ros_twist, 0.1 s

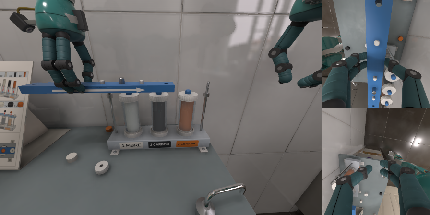R 402 -262 1044, 0 -1 -100, -98 -21 0, 16, tips 0 -17 145, 12 16 147, -12 16 147. L 475 165 1021, -1 -4 -100, 100 0 -1, 33, tips 0 24 144, 12 -26 146, -12 -26 146. Base. Camera 201 -5 1074, 92 -4 -39, -5 -100 0

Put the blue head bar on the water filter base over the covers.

right_twist: {linear: {x: 0.000, y: 0.000, z: 0.000}, angular: {x: 0.00, y: 0.00, z: 0.00}}
right_gripper: {position: 0.016}
right_thumb: {thumb_x: 0.000, thumb_y: 0.000, thumb_z: 0.000}
right_index: {index_x: 0.000, index_y: 0.000, index_z: 0.000}
right_middle: {middle_x: 0.000, middle_y: 0.000, middle_z: 0.000}
left_twist: {linear: {x: 0.046, y: -0.256, z: 0.035}, angular: {x: 0.00, y: 0.00, z: 0.00}}
left_gripper: {position: 0.019}
left_thumb: {thumb_x: 0.000, thumb_y: 0.000, thumb_z: 0.000}
left_index: {index_x: 0.000, index_y: 0.000, index_z: 0.000}
left_middle: {middle_x: 0.000, middle_y: 0.000, middle_z: 0.000}
cmd_vel: {linear: {x: 0.000, y: 0.000}, angular: {z: 0.00}}
